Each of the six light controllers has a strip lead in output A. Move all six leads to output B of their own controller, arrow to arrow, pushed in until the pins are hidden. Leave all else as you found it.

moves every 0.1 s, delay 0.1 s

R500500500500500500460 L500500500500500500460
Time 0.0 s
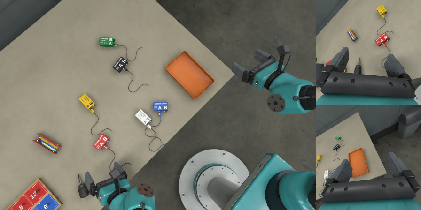C580 R576681320448546572584515552094 L452697226441554560577559524094

R497501499499499499460 L503500503500500499460
R491503496497498498460 L508501508501501497460
R484506493494497497460 L514502514501502495460
R477509491492496495460 L519503519501503493460
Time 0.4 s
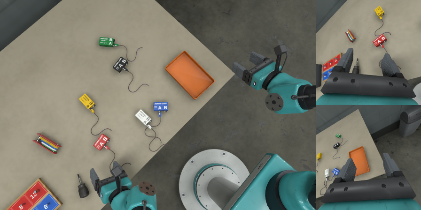C580 R573682319448550569584515553066 L454697229443555561579556523068

R471512489489495495460 L524504524502504492462
R466515487486493495460 L529505528502505490500
R464516486485492496460 L531506530502505489500
R464517485484492497465 L531508529502505489500
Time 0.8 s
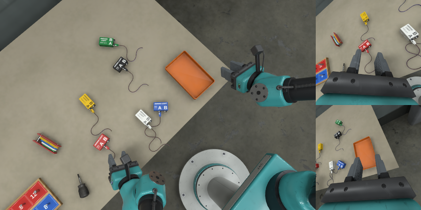C580 R560688314447565554580519557030 L465699240455560565587545519032

R465517485484492499500 L530509528502505490500
R465517485484492500500 L530509529503505490500
R467517486485493501500 L528509527503504490500
R469517488485493503500 L527510525502504491500
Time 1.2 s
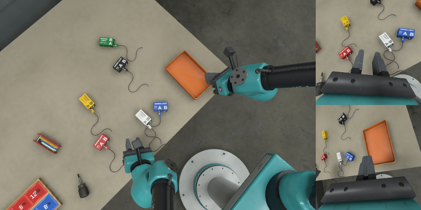C580 R544695307443576531574531560000 L479703253469564571594530514026

R471517488485493504500 L525510524502504491500
R469518487485493505500 L526511525502504491500
R468518487485493507500 L527511525502504491500
R468519488485494508500 L528513526502504491500
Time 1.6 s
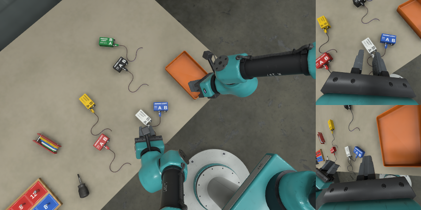C580 R531703301436576508566549558000 L490707264482565574598516509026

R470518488487495508500 L525513524502504491500
R474517490489496508500 L522512521502504492500
R480513493491497507500 L517509516502503494500
R486509495493497506500 L512507511501502496500
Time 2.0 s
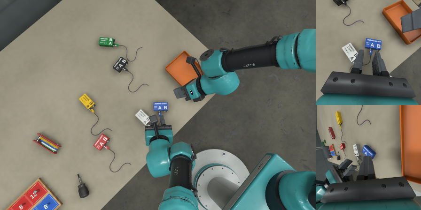C580 R518711297428568490555566551000 L501713274495565576600503504026

R492506497495498504500 L508504507501501497500
R497503499
hold
R500500500
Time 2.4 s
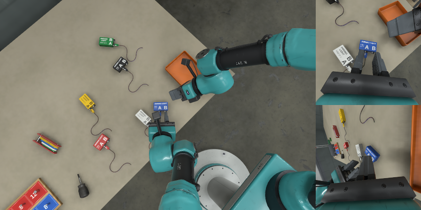C580 R515713295425564485551571548000 L504714276498564577600500503026

hold
R497503499 L499504502500500500492
R491508497 L499514507
R485513495 L498522511
R482515494 L499522511
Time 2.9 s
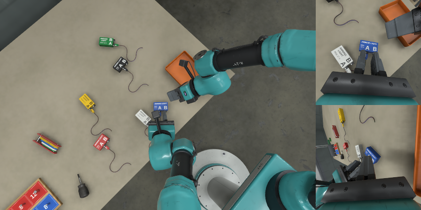C580 R512715295425564485551571548000 L503718278498564577600500503018

R483514494 L499518509
R486512496 L499512506
R489510498 L500506503500500500497
R495507499
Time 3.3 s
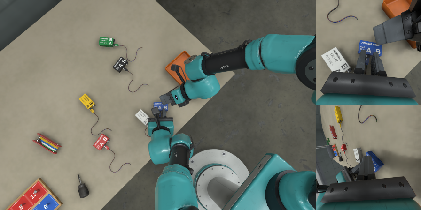C580 R505721292425564485551571549000 L503725282498564577600500503018

R499507500 L500500500500500500486
R501508500
R502508499
R502511499
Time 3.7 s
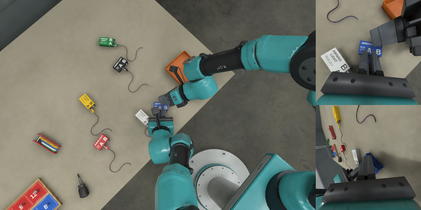C580 R505723292424564485551572548000 L503725282498564577600500503009

R502512498
hold
R502512498
hold
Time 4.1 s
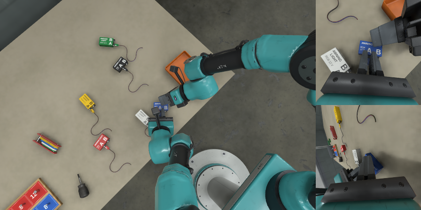C580 R505723292424563484550573548000 L503725282498564577600500503009

hold
R501513499 L500500498
L500500495
R500513499 L500500493
L501500492
L508500495
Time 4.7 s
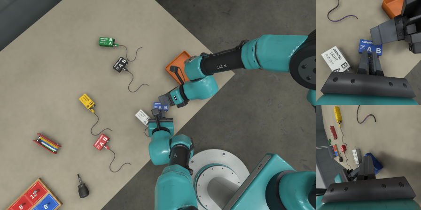C580 R505723292424562484550573547000 L503725280498564577600500503009

L514500499
R500513498 L514500502
L510500503
L505501502
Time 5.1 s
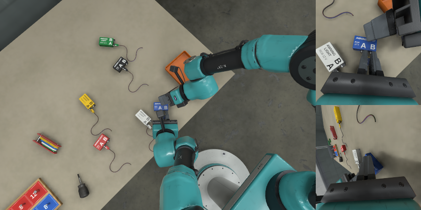C580 R505723292424563484550573547000 L508725279498564577600500503009

hold
hold
hold
L500500501
L500500502
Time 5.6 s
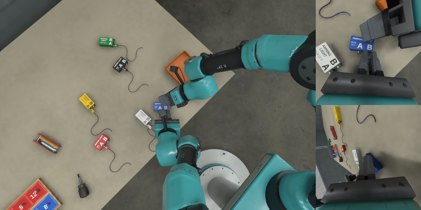C580 R505723292424563484550573548000 L509725280498564577600500503009

L500500503
L500500503
L500500504
L499500505
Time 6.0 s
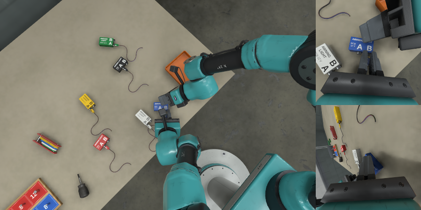C580 R505723292424563484550573548000 L509725281498564576600500503009

L499500507
R500513497 L500500509
L500500509
hold
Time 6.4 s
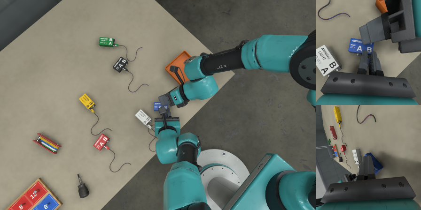C580 R505723292424563484550572548000 L509725282498565576600500503009

hold
R500506498 L500500503501500500510
R500501500 L500500501501500500509
R500500500 L500500500
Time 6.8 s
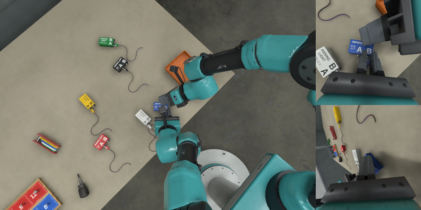C580 R505723292424563484550572548000 L509725283498565576600500503016

R501499501 L500500498
R507495501 L500494495
R512490502 L499488491
R512485502500497500500 L496482486500497500500
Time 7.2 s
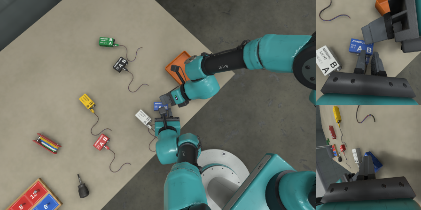C580 R507721293425564485551571548000 L509723281498564577600500503018

R507482501500493500500 L493480482500492500508
R495484499500490500500 L491483482500487500500
R485490496500488500500 L488490486500484500500
R480495494500486499500 L487495488500482500500
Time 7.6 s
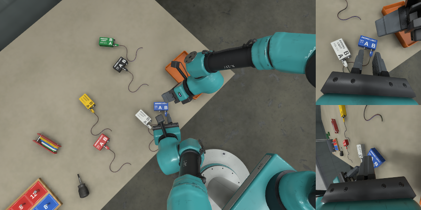C580 R507715293427564476545571554000 L506716274487564576598499517026

R478497494501485499500 L487498490500481501500
R477500494501485500500 L487500491499481501500
R477501495500486500500 L488501491499481500500
R477503495500486500500 L489501491500481500500
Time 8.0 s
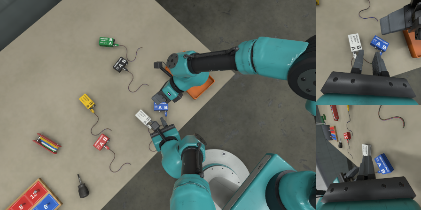C580 R497714290435565461532571563000 L500715269466564569590500545026

R479503495500487500500 L489502491500482500500
R482504495500488500500 L490503492500485500500
R485504496500490501500 L492503493500488500500
R490503498500493501500 L494502495500490500500
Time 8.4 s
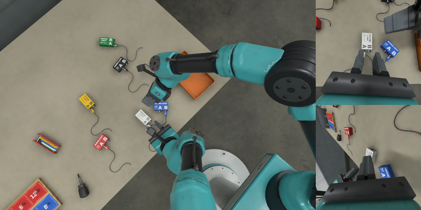C580 R489715288444565448519571568000 L496716265450564558576500565026

R493502499500496500500 L496501497500493500500
R496501499500498500500
hold
hold
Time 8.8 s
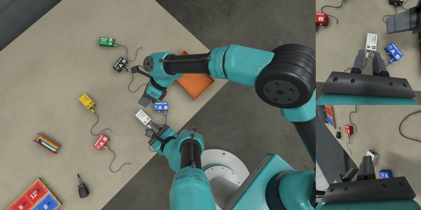C580 R486716288447564445515571569000 L494716264445564554570500572026

hold
R496503495 L496508504500500500492
R491507490500499500500 L491516508500499500500
R489510488 L490518509
R489509488 L493515508
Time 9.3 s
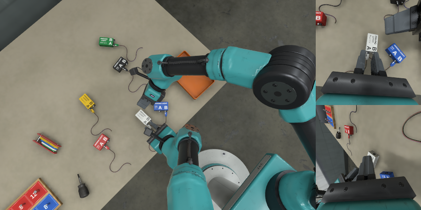C580 R484718286447564445514571569000 L492720266445564553569500572018

R489508489 L495511505
R492506491 L497505502500500500497
R496507494 L499502501
R499507498 L500501501500500500485
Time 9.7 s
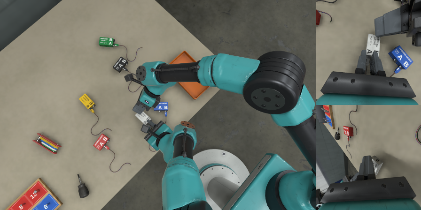C580 R480721281447564445514571569000 L490725268445564553569500572015

R500508500
R501508500
R502511499
R502513499
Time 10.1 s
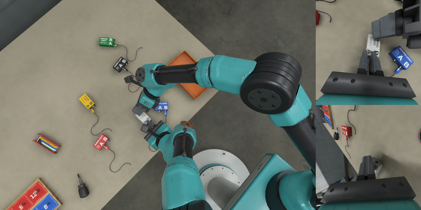C580 R479723280447564444514571569000 L490725268445564553569500572009

R502514499
hold
hold
R501513498 L502500498
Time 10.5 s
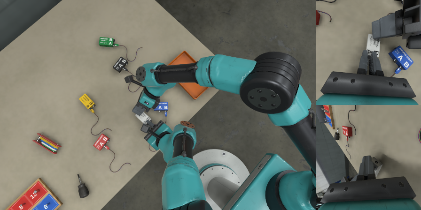C580 R480723281446563444514572568000 L490725268445564553569500572009

L503500496
L505500495
L507500495
L508500501
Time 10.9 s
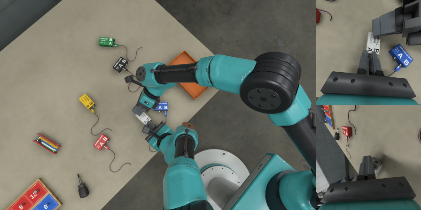C580 R479723281446563444514572568000 L491725267445564553569500572009

L509500508
L507500510
L504500508
hold
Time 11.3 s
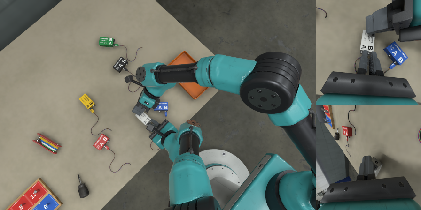C580 R479723281446563444514572568000 L495725270445564553569500572009

hold
hold
L499501501
L498501502
L498500502
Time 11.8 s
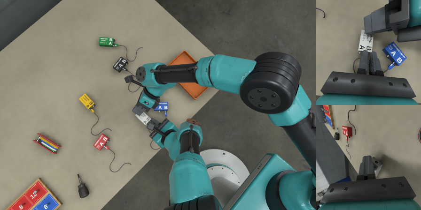C580 R479723281446563444514572568000 L495725270445564553569500572009

L498500502
L497500503
L496500504
R502513497 L495500505
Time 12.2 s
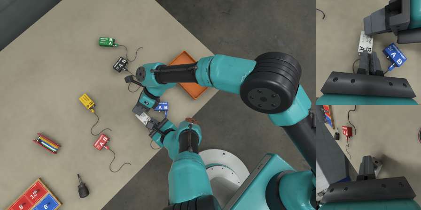C580 R479723281446563444514572568000 L494725271445565553569500572009

L493500506
hold
hold
hold
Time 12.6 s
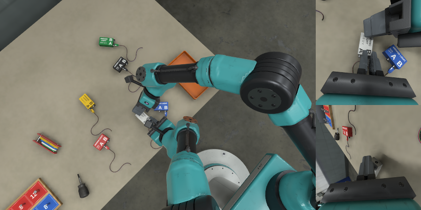C580 R479723281446563444514572568000 L493725272445565553569499572009

R502506498 L498500502500500501510
R501501500 L499500501500500501509
R500500500 L500500500501500501500
R500499501 L501499499
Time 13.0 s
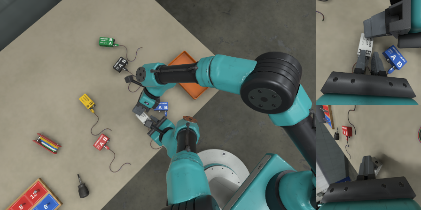C580 R480723281447564444514572568000 L493725272445565553569500572018

R504495505 L503494497
R508490509 L504488493
R504485508500499500500 L499481487500499500500
R495482504500498500500 L489478481500499500508
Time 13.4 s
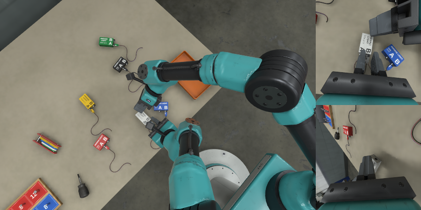C580 R482720283447564445514571569000 L494721270445564553569500572018

R481482494500497500500 L474480476500498500500
R469486484500497500500 L462484473500496500500
R461492477500496500500 L454491472500495500500
R459497475500496500500 L454497474500496500500
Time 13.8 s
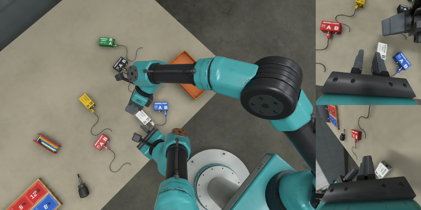C580 R472713279450564442511571570000 L481713259442564551566500575026

R458502474500496500500 L452502474500496500500
R459504474500496500500 L453505475500496500500
R464506478500496500500 L460506479500496500500
R470506482500497501500 L468506482500496500500
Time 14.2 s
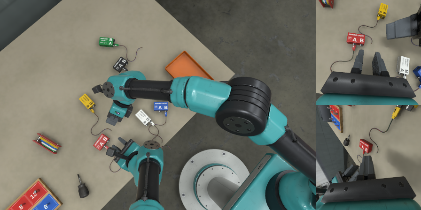C580 R453714268454564439506571570000 L460714248440564547561499579026

R479506488500498501500 L477506487
R486504491 L484504492500498500500
R493502496 L492502496
R498501499500500500500
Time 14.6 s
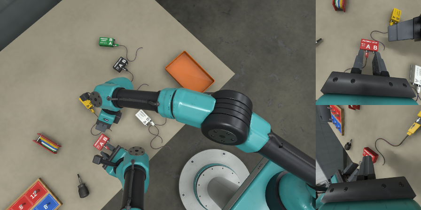C580 R445716263455564438504571570000 L451716243438564545558499581026

hold
hold
R497503495 L497508504500500500492
R493507489 L493517508
R491509486 L491519508
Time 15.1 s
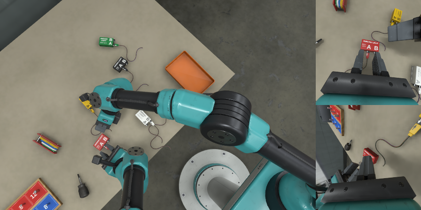C580 R444717262455564438504571570000 L451718243438564545558499581022

R492509486 L492515507
R493508488 L495510504
R493506490 L497506502500500500497
R496506494
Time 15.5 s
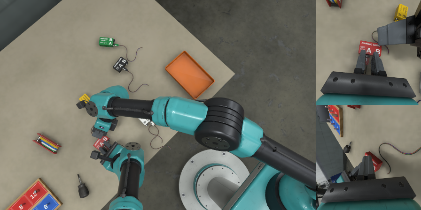C580 R441721257455564438504571570000 L447724246438564545558499581018

R499507498 L500500501500500500485
R501509500
R501510500 L500500500
R502512500
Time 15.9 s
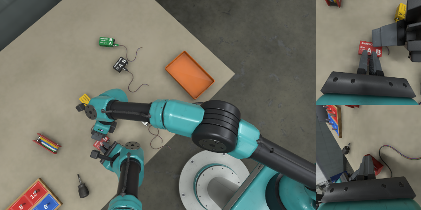C580 R440723255455564438504571570000 L447725247438564545558499581009

R502515500
R502516500
hold
hold
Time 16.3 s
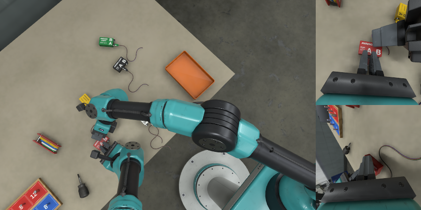C580 R440723255455563437504572569000 L447725247438564545558499581009

R502516499 L502500498
R502516498 L504500497
L506500496
L508500497499500500500
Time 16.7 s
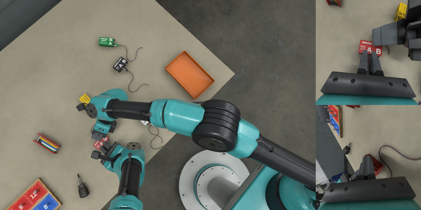C580 R440723255455563437504572569000 L448725246438564545558499581009

L508500504
L509501512
L507501513
L504500510
